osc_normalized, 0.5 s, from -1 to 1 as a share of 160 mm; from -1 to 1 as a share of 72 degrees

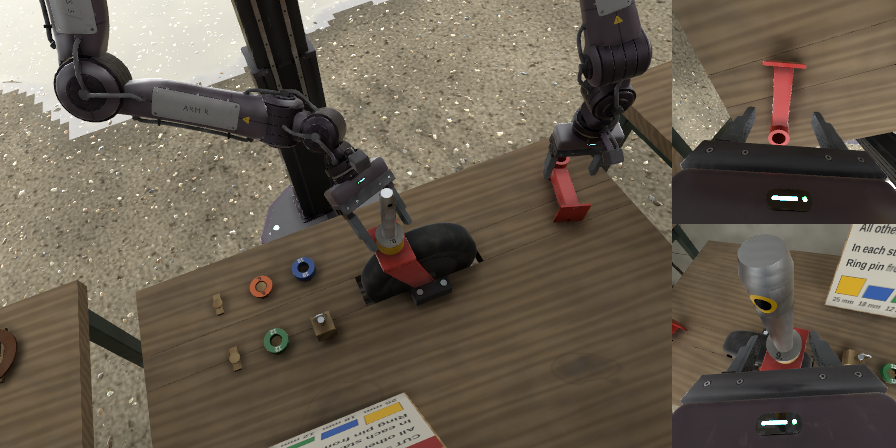R 477 16 919, 70 21 -68, 28 -96 0, 70. L 458 437 815, 0 0 -100, -39 -92 0, 80. Base. Camera 858 -140 1614, -53 10 -84, 38 92 -13

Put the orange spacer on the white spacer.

[-0.254, -0.102, 0.008, 0.000, 0.000, 0.000, -0.27, 0.000, 0.000, 0.000, 0.000, 0.000, 0.000, -0.45, 0.000, 0.000, 0.000]
